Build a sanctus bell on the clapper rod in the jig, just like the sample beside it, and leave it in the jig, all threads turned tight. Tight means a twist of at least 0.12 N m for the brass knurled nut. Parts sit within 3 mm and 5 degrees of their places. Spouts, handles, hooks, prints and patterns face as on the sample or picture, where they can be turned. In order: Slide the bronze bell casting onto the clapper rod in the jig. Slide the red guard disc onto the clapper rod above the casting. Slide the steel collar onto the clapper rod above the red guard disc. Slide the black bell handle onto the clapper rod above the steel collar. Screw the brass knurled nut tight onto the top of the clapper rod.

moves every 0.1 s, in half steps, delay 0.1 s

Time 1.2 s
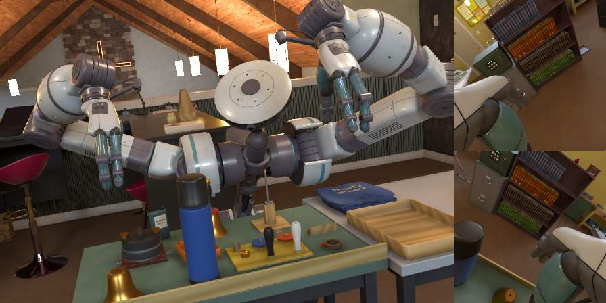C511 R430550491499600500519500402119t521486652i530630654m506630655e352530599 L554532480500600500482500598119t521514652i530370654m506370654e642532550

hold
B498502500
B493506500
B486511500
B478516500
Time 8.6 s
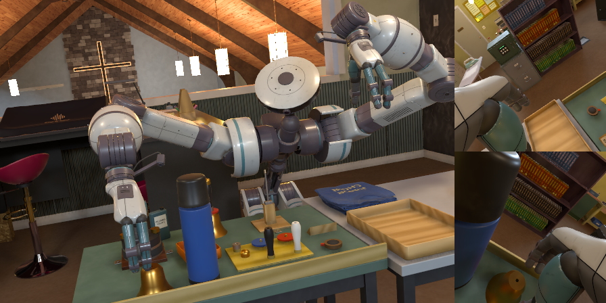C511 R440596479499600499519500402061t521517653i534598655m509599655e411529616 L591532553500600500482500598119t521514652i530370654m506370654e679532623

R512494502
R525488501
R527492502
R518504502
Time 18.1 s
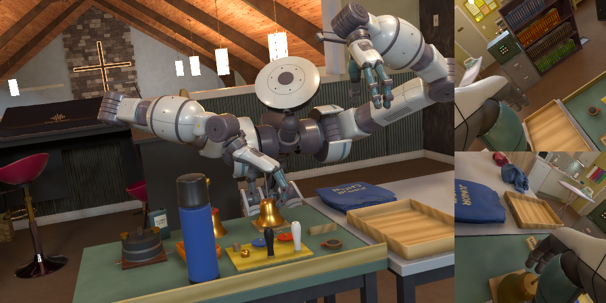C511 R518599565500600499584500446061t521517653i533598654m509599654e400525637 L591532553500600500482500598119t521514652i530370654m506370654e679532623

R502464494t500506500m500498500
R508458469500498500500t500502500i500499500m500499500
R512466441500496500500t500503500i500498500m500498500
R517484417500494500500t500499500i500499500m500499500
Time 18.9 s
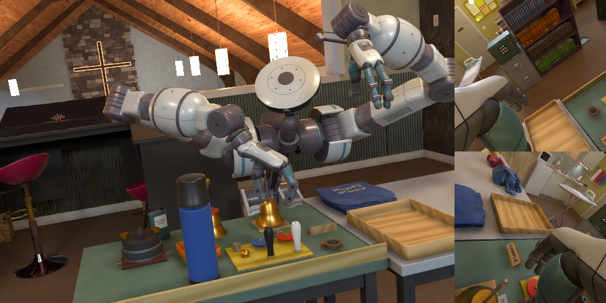C511 R522593543500600500587500450055t521520653i533595654m509595654e411521624 L591532553500600500482500598119t521514652i530370654m506370654e679532623

R512552435498496499500e533514449
R508548461498496499500e521514465
R503538484e508512482
R499522497e499506496
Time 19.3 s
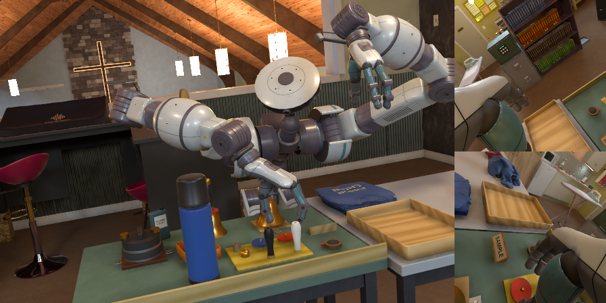C511 R525603529500600500589500454055t521520653i533595654m509595654e418524612 L591532553500600500482500598119t521514652i530370654m506370654e679532623

hold
R500500500
hold
hold
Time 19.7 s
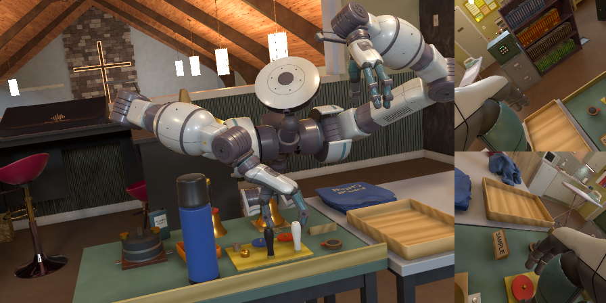C511 R525606529500600499589500454055t521520653i533595654m509595654e418525611 L591532553500600500482500598119t521514652i530370654m506370654e679532623

hold
R500510500
R500518500
R500526500
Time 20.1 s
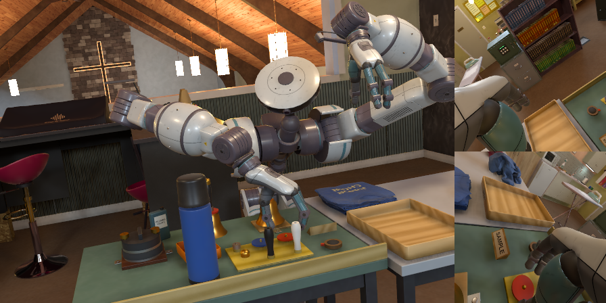C511 R525607529500600499589500454055t521520653i533595654m509595654e418525611 L591532553500600500482500598119t521514652i530370654m506370654e679532623

R503526499501500498500
R502522501
R500516500
R500508500
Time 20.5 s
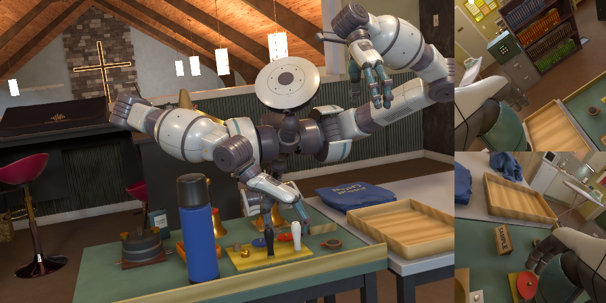C511 R525612529500600500589499454055t521520653i533595654m509595654e418527610 L591532553500600500482500598119t521514652i530370654m506370654e679532623

hold
R500500500
Rt500503500i500497500m500497500
Rt500505500i500496500m500495500
Ri500496500
Rt500504500i500496500m500496500
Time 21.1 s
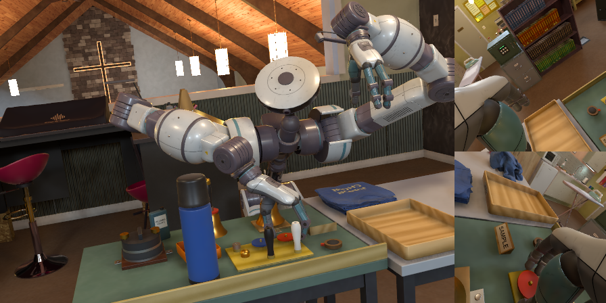C511 R525613529501600499589499454050t521522653i533593654m509593654e418527610 L591532553500600500482500598119t521514652i530370654m506370654e679532623

Rt500504500i500496500m500496500
Rt500504500i500496500m500501500
Rt500500499i500501500m501500500
Rt500504499i500499500m500498499
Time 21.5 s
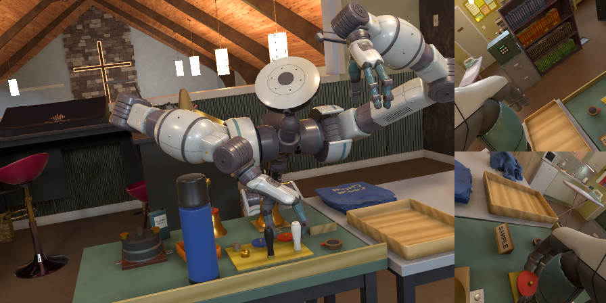C511 R525613529501600499589499454044t521525653i533589655m509590655e418527610 L591532553500600500482500598119t521514652i530370654m506370654e679532623

Rt500507499i500497500m500495499
Rt501510499i500495499m500494499
hold
Rt501510499i499495499m500494499
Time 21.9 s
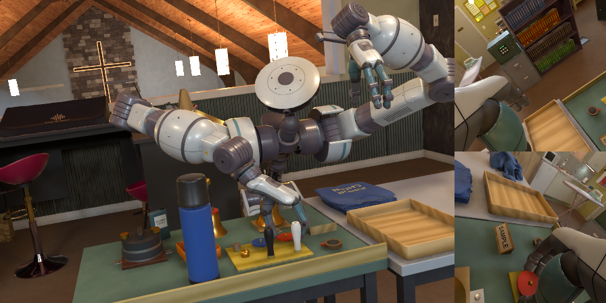C511 R525613529501600499589499454042t522527653i534589655m509590654e418527610 L591532553500600500482500598119t521514652i530370654m506370654e679532623

Ri499495499
hold
Rt501510498
R500498500
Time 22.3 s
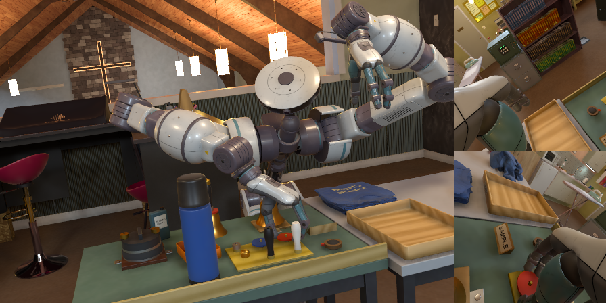C511 R525613529501600499589499454041t522527653i534588654m509589655e418527610 L591532553500600500482500598119t521514652i530370654m506370654e679532623

R500492500
R500484500
R500478500
R499470504
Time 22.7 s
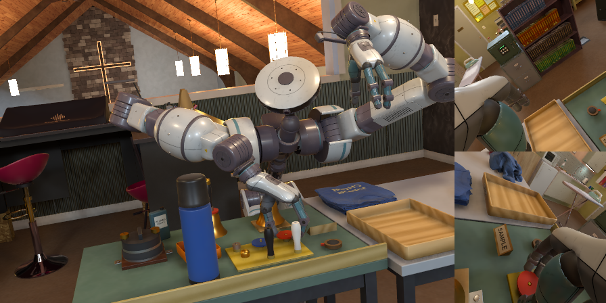C511 R525611529501600499589499454041t522527653i534588654m509589655e418527610 L591532553500600500482500598119t521514652i530370654m506370654e679532623

R499460510
R495446524
R490434539
R488426553e476478549
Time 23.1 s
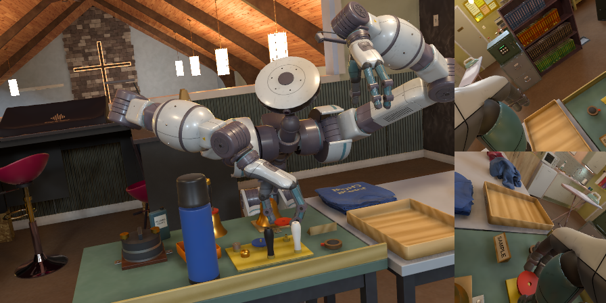C511 R524601532501600499589499454041t522527653i534588654m509589655e416525613 L591532553500600500482500598119t521514652i530370654m506370654e679532623

R487424561
R487426563
R485426562502500501500
R485430562
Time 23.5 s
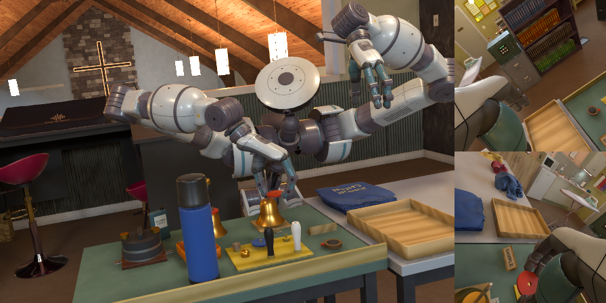C511 R522585545501600499589499454041t522527653i534588654m509589655e410521625 L591532553500600500482500598119t521514652i530370654m506370654e679532623

R485432560
R488444551
R493460537
R495478522
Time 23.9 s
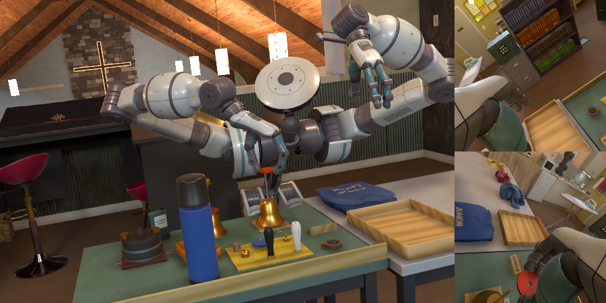C511 R519572557501600499589499454041t522527653i534588654m509589655e405521635 L591532553500600500482500598119t521514652i530370654m506370654e679532623

R498490508
R500498500
hold
hold
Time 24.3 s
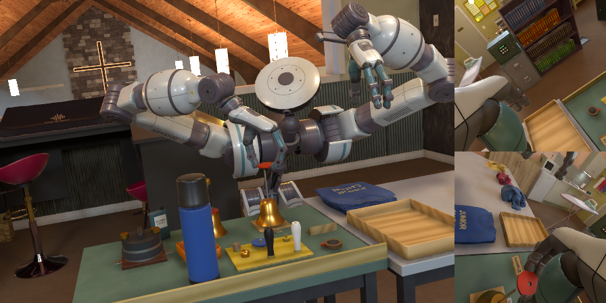C511 R519570559500600500589499454041t522527653i534588654m509589655e404521636 L591532553500600500482500598119t521514652i530370654m506370654e679532623

R497504516
R495510530
R494514527
R497518516
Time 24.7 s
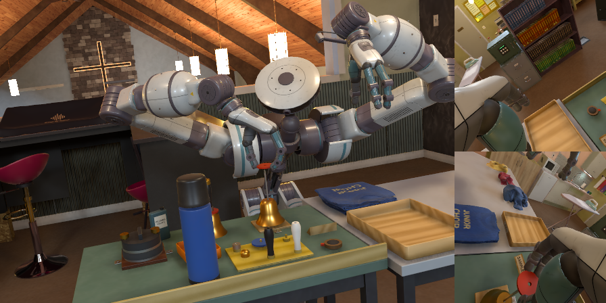C511 R518571562500600499589499454041t522527653i534588654m509589655e402522638 L591532553500600500482500598119t521514652i530370654m506370654e679532623

R498522506
R500526500
R500536500
R500548500
